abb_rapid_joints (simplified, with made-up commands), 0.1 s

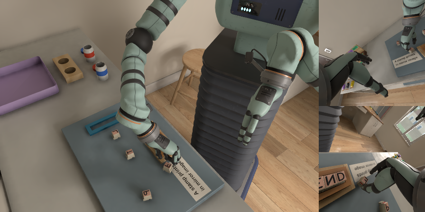R joints 46 26 -45 66 107 -81 -45, 481 -78 78, -1 0 -100, -10 100 1, 22, tips 13 15 104, 13 63 106, 5 37 62. L joints 47 37 -46 132 83 -140 126, 392 100 260, 0 0 -100, -100 0 0, 81, tips 13 10 103, 18 -89 104, 3 -90 105. Torso joints 356. Base. Camera 843 122 735, -59 -37 -71, -53 85 0
T_ROB_R: MoveAbsJ [46.3,26.4,-45.3,66.0,107.1,-81.0,-44.6], v10, fine, tool0;
T_ROB_R: g_MoveTo 22.2;
T_ROB_R: Set_thumb [12.9,15.2,104.5];
T_ROB_R: Set_index [12.9,63.1,105.5];
T_ROB_R: Set_middle [5.4,36.9,62.0];
T_ROB_L: MoveAbsJ [46.8,37.3,-46.2,132.1,82.9,-139.5,125.7], v10, fine, tool0;
T_ROB_L: g_MoveTo 80.6;
T_ROB_L: Set_thumb [12.8,10.3,103.3];
T_ROB_L: Set_index [17.8,-89.0,104.3];
T_ROB_L: Set_middle [3.4,-89.5,105.3];
Set_torso [356.0];
Set_base [0.0,0.0,0.0];

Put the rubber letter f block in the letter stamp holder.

T_ROB_R: MoveAbsJ [45.9,25.6,-45.5,65.3,104.7,-78.6,-44.2], v80, fine, tool0;
T_ROB_R: g_MoveTo 22.1;
T_ROB_R: Set_thumb [12.7,15.3,104.5];
T_ROB_R: Set_index [12.9,63.0,105.5];
T_ROB_R: Set_middle [5.4,36.9,62.2];
T_ROB_L: MoveAbsJ [46.8,37.3,-46.2,132.1,82.9,-139.5,125.6], v10, fine, tool0;
